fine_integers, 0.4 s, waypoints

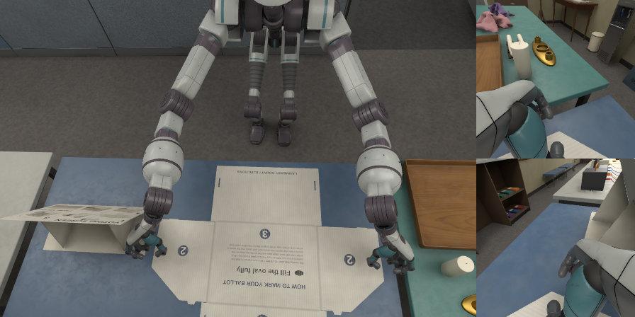R 1118 -371 834, 48 26 -84, 18 -96 -20, 28, tips 24 24 133, 24 92 135, 9 54 93. L 1076 446 834, 50 -24 -84, -9 -97 22, 29, tips 24 -24 133, 24 -92 135, 8 -54 93. Base. Camera 1316 55 1999, -47 -12 -87, -12 99 -7
111777,-37097,83427,-27958,-1764,-7475,2830,2409,2428,13344,2447,9170,13528,857,5426,9278,107567,44570,83390,28004,-399,7625,2854,2384,-2433,13301,2444,-9216,13506,835,-5438,9276,0,0,0

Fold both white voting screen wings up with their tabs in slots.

111890,-38241,80986,-29328,-2150,-7672,2820,2410,2427,13322,2433,9173,13520,803,5426,9347,107632,45679,80979,29507,-642,7829,2904,2402,-2378,13365,2396,-9219,13465,827,-5475,9344,1,1,1
